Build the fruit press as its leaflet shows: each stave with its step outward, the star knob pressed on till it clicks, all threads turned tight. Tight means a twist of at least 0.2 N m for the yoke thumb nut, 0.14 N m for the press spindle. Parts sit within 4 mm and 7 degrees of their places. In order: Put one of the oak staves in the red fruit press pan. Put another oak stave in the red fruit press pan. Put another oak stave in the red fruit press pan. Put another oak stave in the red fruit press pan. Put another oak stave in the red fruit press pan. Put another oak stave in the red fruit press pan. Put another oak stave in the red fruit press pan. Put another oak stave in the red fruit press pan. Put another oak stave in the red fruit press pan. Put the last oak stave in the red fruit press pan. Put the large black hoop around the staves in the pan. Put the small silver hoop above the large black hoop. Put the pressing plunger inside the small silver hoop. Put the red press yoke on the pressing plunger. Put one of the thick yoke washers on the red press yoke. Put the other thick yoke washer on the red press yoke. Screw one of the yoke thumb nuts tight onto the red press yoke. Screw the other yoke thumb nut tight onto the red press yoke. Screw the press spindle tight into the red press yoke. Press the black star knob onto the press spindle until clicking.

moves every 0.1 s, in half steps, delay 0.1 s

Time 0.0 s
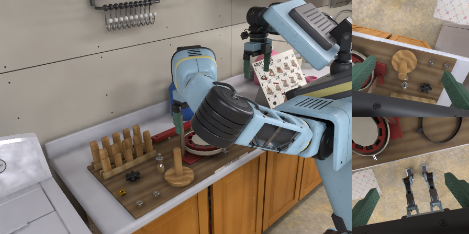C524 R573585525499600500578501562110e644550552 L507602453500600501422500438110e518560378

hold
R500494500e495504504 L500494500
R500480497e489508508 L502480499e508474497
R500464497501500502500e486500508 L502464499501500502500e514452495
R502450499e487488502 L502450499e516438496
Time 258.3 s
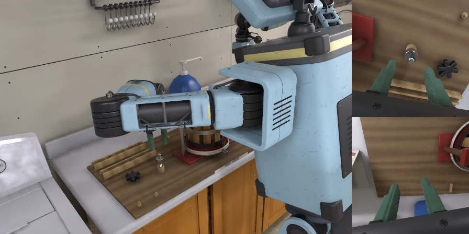C524 R573593579499600499444499417036e650537567 L473639486500600500422500438048e455571413

R566520578502440501500 L502504501500500500500
R553542565501448498500
R537554547501460498500
R519548525500478500500
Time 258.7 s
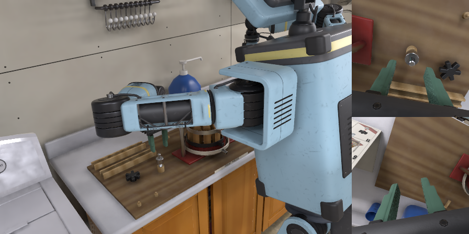C524 R584601593500600500479500402036e658545568 L473640486500600500422500438048e455571413

R507534508502492501500
R500516500
hold
hold
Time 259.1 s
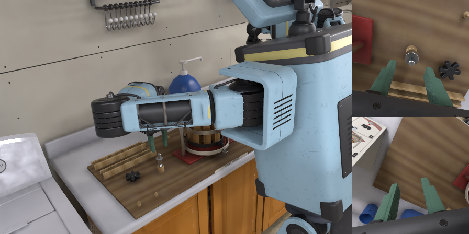C524 R585605594500600500482500402036e659547569 L473640486500600500422500438048e455571413

L497520500
L496542499500500500493
L497554498
L498556499
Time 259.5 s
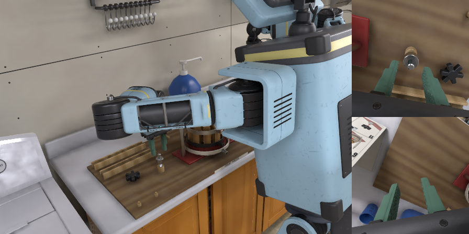C524 R585605594500600500482500402036e659547569 L472646486500600500422500438041e455572413

L498548499
L498538499
L500520500
L500506500499502502500
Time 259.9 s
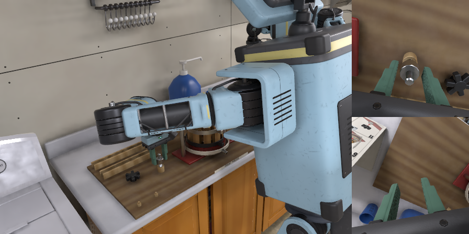C524 R585605594500600500482500402036e659547569 L472655486500600500422500438041e456577415

hold
L500500500500500500460
hold
hold
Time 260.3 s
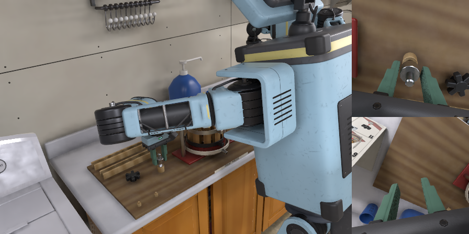C524 R585605594500600500482500402036e659547569 L472655486500600500421500438030e456577415

hold
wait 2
L500484500
L500466500
L499442502500496500500
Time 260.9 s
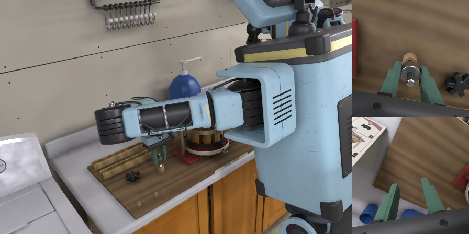C524 R585605594500600500482500402036e659547569 L472654486500600500421500438030e456577415

L502424501500488500500
L503406502500464500500
L508394506500438500500e498456499
L514390511500420500500e499452507
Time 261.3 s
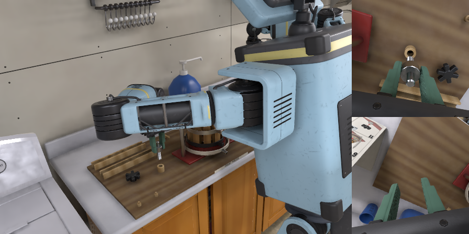C524 R585605594500600500482500402036e659547569 L472636486500600500435500424030e455569413

L522392515501412498500e502456517
L526400518500408497500e503458522
L528408519500406497500e505458529
L533414523500406500500e507458533
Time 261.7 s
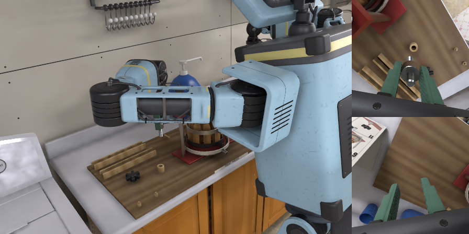C524 R585605594500600500482500402036e659547569 L476616489500600500486500401030e455561415

L539418525500406500500e509456537
Re498494499 L543424529501406498500e513454541
L544430532501406498500e517454546
L549432538500408500500e520450549
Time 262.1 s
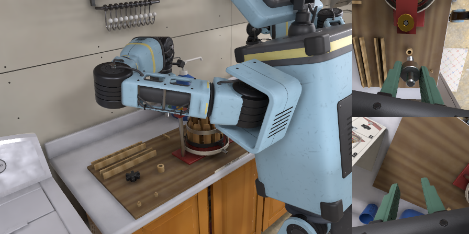C524 R585605594500600500482500402036e659546568 L486596495500600500560500420030e458549426

L553444542498408499500e524454557
L560450550501406498500e531452560
L565460554501406498500e537454563
L570474560500406500500e544458570
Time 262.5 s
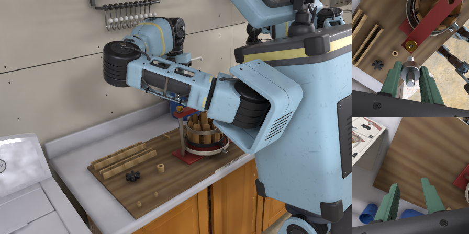C524 R585605594500600500482500402036e659546568 L497584505500600500597500477030e465539439

L575488567500406500500e549464574
L578504572500410500500e555472579
L575518569501414498500e557480576
L556544552503430500500
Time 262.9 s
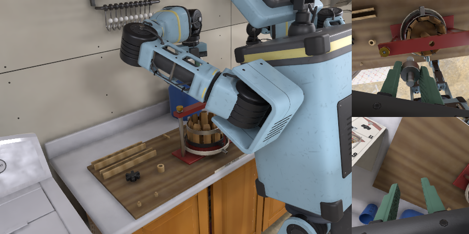C524 R585605594500600500482500402036e659546569 L511582518500600499593500537030e473534452

L533560529503448500500
L511554511500472500500
L502534501
L500514500
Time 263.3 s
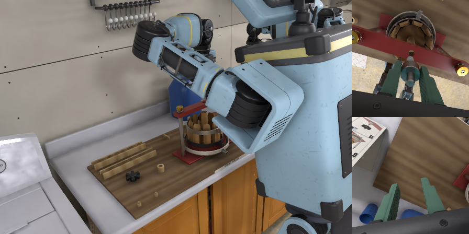C524 R585605594500600500482500402036e659546569 L520593526500600499572501570030e479535461

L500506500
hold
hold
hold
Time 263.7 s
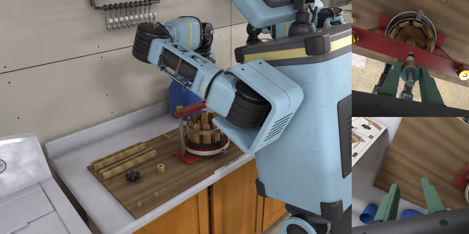C524 R585605594500600500482500402036e659546569 L520595526500600500571500570030e479536461

L502516501501500498500
L503530502
L500524503
hold
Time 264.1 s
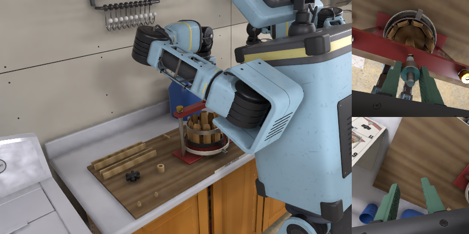C524 R585605594500600500482500402036e659546569 L520599526500600500571500570030e478538462

L500498500
hold
hold
L500502500
L500506500
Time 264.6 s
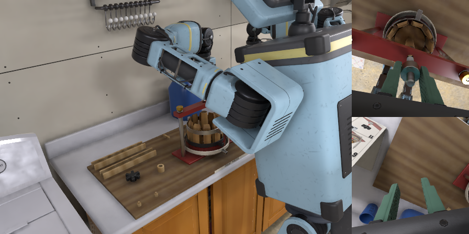C524 R585605594500600500482500402036e659546569 L520599526500600500571500570030e478538462

L501508498
L501506498
L501506498
L500506500
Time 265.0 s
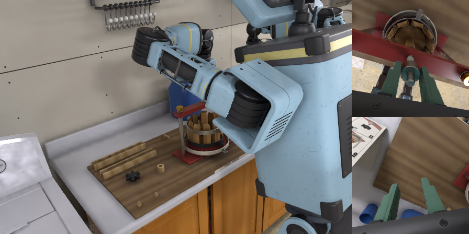C524 R585605594500600500482500402036e659546569 L520601526500600500571500570030e478539462

L500506500
L500508500
L500510500
L500510500
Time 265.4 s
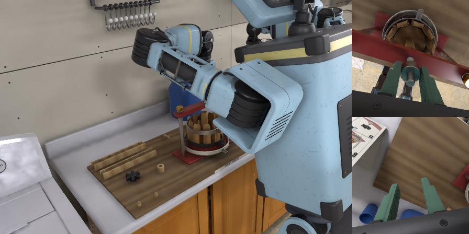C524 R585605594500600500482500402036e659546569 L520603526500600500571500570030e478540462

L500508500
L500508500
L500510500
L500510500
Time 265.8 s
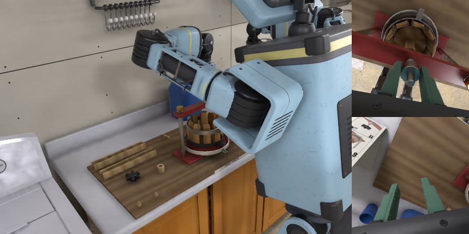C524 R585605594500600500482500402036e659546569 L520605526500600500571500570030e477541463

L500510500
L500510500
L500508500
L501504498
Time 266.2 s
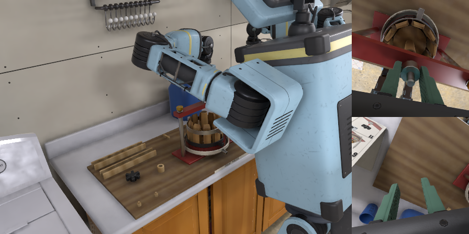C524 R585605594500600500482500402036e659546569 L520608526500600500571500570030e477542463

L501504498
hold
L500498500
hold
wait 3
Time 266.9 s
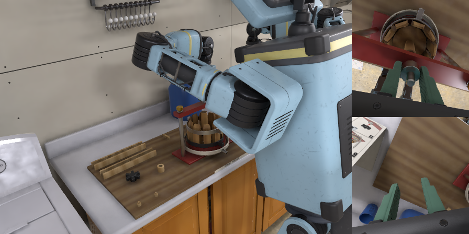C524 R585605594500600500482500402036e659546569 L520608526500600500571500570030e477542463

hold
L501500498500548500500
L501500498502596501500
L501500498502616501500
L501500498502616501500
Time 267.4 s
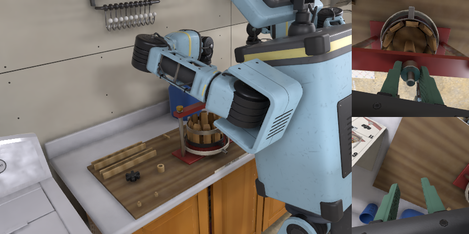C524 R585605594500600500482500402036e659546569 L520608526500600500595500532030e476545463

L501500498502616501500
L501500498500618503500e499512502
L501500498500618503500
L501500498500616503500
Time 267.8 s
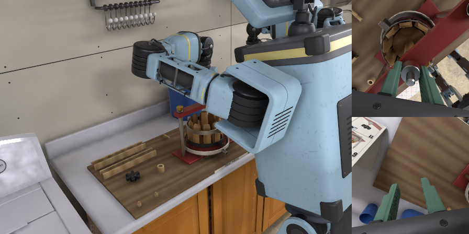C524 R585605594500600500482500402036e659546569 L520608526501600500590500457030e475548464

L501500498500616503500
L501500498502618501500
L501500498502618501500
L501500498503618502500e497508500
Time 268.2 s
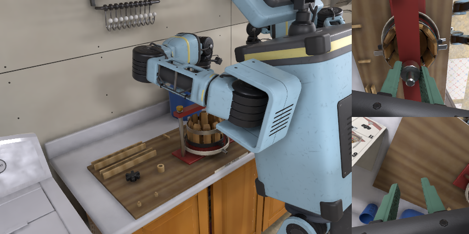C524 R585605594500600500482500402036e659546569 L520608526501600500515500401030e475553464

L501500498503616502500
L501500498502616501500
L501500498502618501500
L502500497502618501500
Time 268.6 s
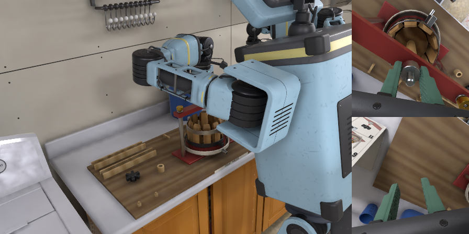C524 R585605594500600500482500402036e659546569 L520608526500600500442500418030e474555464

L502500497502618501500
L502500497502612501500e498506499
L501500498500584500500
L501500498500556500500
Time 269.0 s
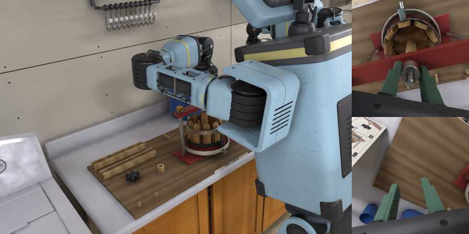C524 R585605594500600500482500402036e659546569 L520608526500600501400500499030e474557464

L501500498500542500500
L501500498500538500500
L502500497500538500500
L501500498500536500500
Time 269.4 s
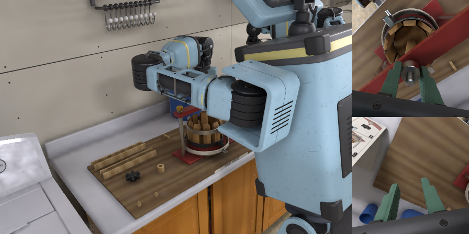C524 R585605594500600500482500402036e659546569 L520608526501600500405501530030e474558465

L501498498500522500500
hold
hold
L501500498500452500510
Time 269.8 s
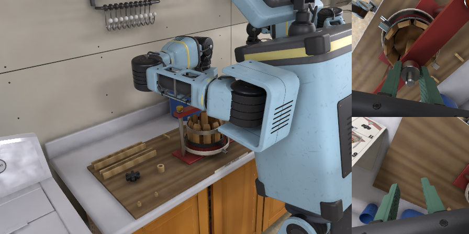C524 R585605594500600500482500402036e659546569 L520608526501600500410501543030e474559465

L501500498500402500508e501486498
L501500498498382499500
L500500500498382499500
L500502500500382497500
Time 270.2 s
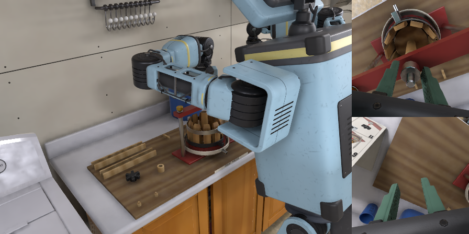C524 R585605594500600500482500402036e659546569 L520608526500600500403500477038e474556464

L500500500501382498500
L498498499498382499500e501482498
L500498500498382499500
L500500503501382498500
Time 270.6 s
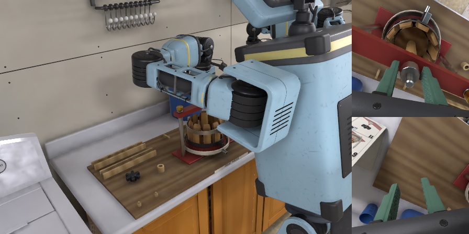C524 R585605594500600500482500402036e659546569 L520608526500600500446500416038e474554464

L500500500500382497500
L498500499498382499500e502484497
L500500500498382499500
L502500501501384498500
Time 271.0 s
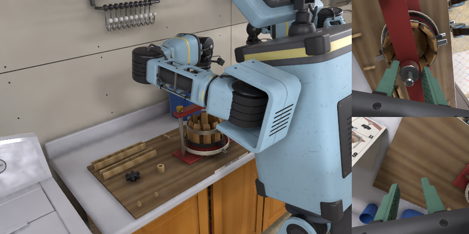C524 R585605594500600500482500402036e659546568 L520608526500600500541500409038e475551464

L500500500501384498500
L498500499498382499500e504478498
L500500500498382499500
L500498500498382499500
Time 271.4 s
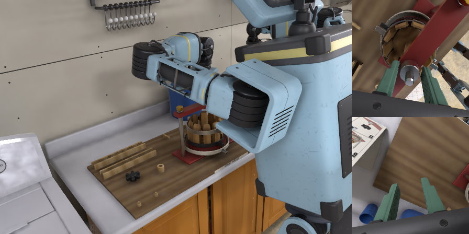C524 R585605594500600500482500402036e659546569 L520608526500600500596500473038e476547464

L500498500501382498500
L500500500501382498500
L500500500500384497500e508478499
L500500500498384499500
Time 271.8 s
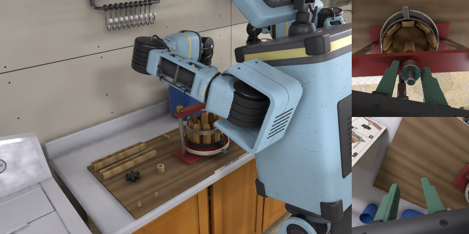C524 R585605594500600500482500402036e659546569 L520608526500600501588499548038e476545463

L500500500498382499500
L500502500498382499500
L500498500500382497500e510474497
L500498500501382498500
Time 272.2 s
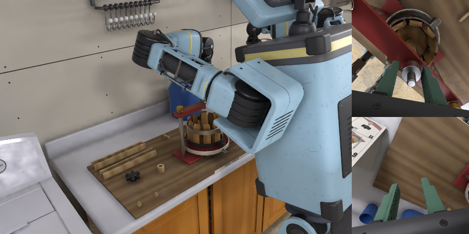C524 R585605594500600500482500402036e659546569 L520608526501600500509500600038e479539463

L500500500500390500500
L500500500498432499500
L500500500498476499500
L498500499500496500500
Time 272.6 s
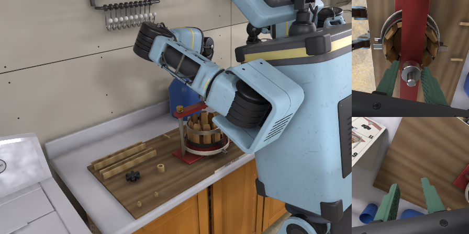C524 R585605594500600500482500402036e659546569 L520608526500600500449500586038e480535463

L500500500
hold
L500500500500508500489
L500500500500548500500
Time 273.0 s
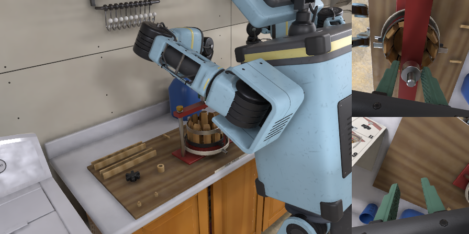C524 R585605594500600500482500402036e659546569 L520608526500600500447500585038e480535463

L500500500500592500500
L501500498502614501500
L501500498500618503500
L501502498500618503500
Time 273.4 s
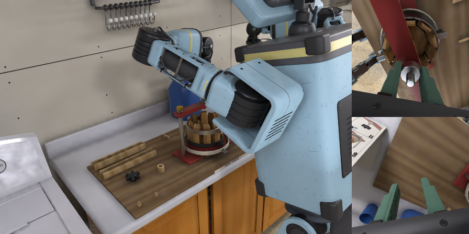C524 R585605594500600500482500402036e659546569 L520608526501600500512500599029e478541463

L501502498502618501500e493518502
L501502498500618500500
L501502498500618500500
L501502498502618501500
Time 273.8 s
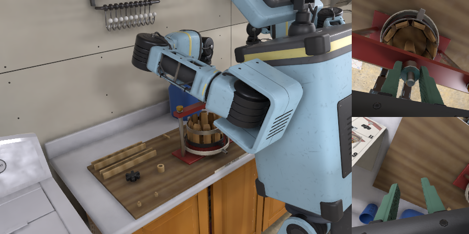C524 R585605594500600500482500402036e659546569 L520608526500600500584500554029e477545464

L501502498502618501500
L501502498500616500500
L501502498500616500500e496512499
L501502498500618500500
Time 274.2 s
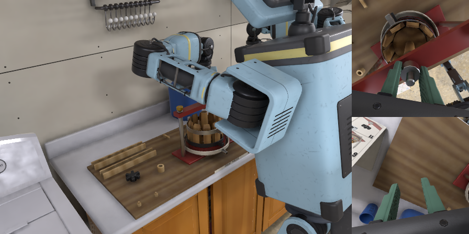C524 R585605594500600500482500402036e659546569 L520608526500600500596500471029e475549464

L501502498500618503500
L501502498500616503500
L501500498502616501500
L501500498500618500500
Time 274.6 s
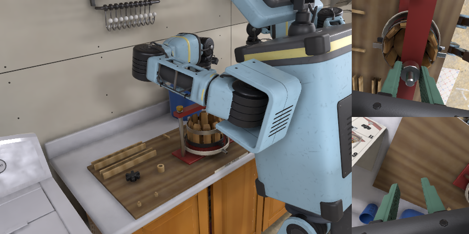C524 R585605594500600500482500402036e659546569 L520608526500600500549500413029e475551464

L501500498502618501500
L501500498502618501500e497508500
L501500498500612503500
L501500498500584503500
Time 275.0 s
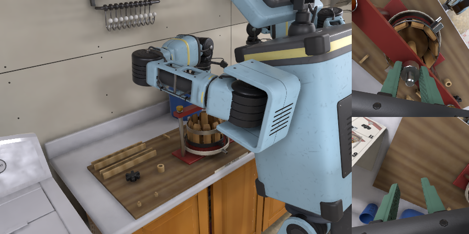C524 R585605594500600500482500402036e659547569 L520608526501600501454501411029e474555464

L501500498500556500500
L501500498500542500500
L501500498500538500500
L501500498500538500500
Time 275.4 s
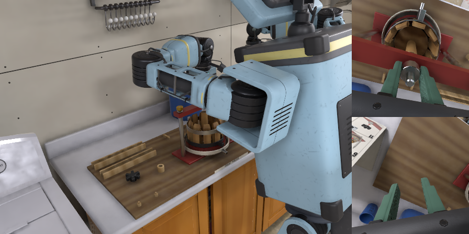C524 R585605594500600500482500402036e659546569 L520609526500600500421500438029e474556465

L501500498500544500500
L501500498500570500500
L501500498500600500500
L501500498500614500500e498506499
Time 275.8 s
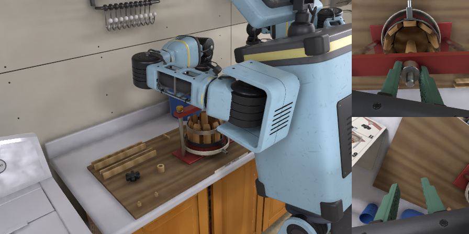C524 R585605594500600500482500402036e659546569 L520609526500600500405500469029e474557465

L501500498500608500500
L501500498500568500500
L501500498500526500500
hold
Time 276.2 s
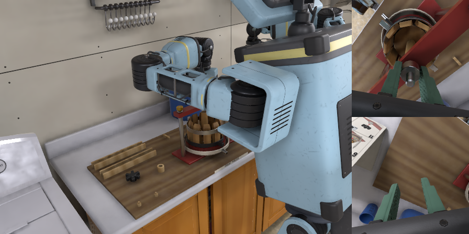C524 R585605594500600500482500402036e659546569 L520609526500600500408500538029e474558465

hold
L501500498500450500508
L501500498498402499500
L501500498500382497500
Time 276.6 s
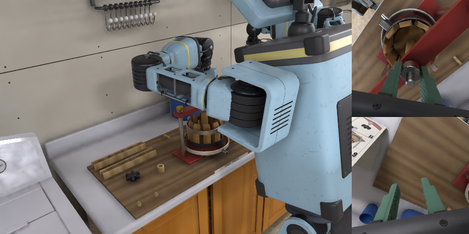C524 R585605594500600500482500402036e659546569 L520609526500600500404500528030e474558465

L500500500501382498500e501486498
L499500502498382499500
L502500501500382497500
L500500500500382497500
